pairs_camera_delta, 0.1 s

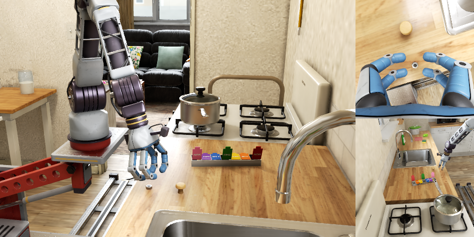R -68 164 1031, 27 95 14, -44 25 -86, 31, tips 18 -24 131, 18 23 131, -18 24 131, -18 -24 131. Base. Camera 1417, 0 -95 -30

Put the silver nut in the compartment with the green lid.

position x=-1 y=+14 z=-1 rotation rx=+0.3 ry=+3.0 rz=+0.0 grip=-1 thumb thumb_x=+0 thumb_y=+0 thumb_z=+0 index index_x=+0 index_y=+0 index_z=+0 middle middle_x=+0 middle_y=+0 middle_z=+0 ring ring_x=+0 ring_y=+0 ring_z=+0 | base forward=+0 left=+0 turn_left=+0.0
